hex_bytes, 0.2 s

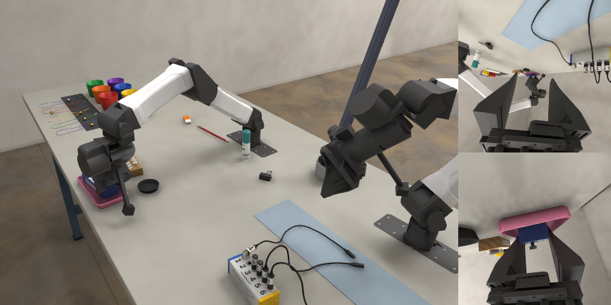R -329 583 822, -54 69 48, -71 -7 -70, 44. L 214 452 653, -67 69 27, -37 0 -93, 62. Camera 601, 0 49 87, 100 0 0

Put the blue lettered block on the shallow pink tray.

8018008007F97E67F88CA8008008008008008002B0
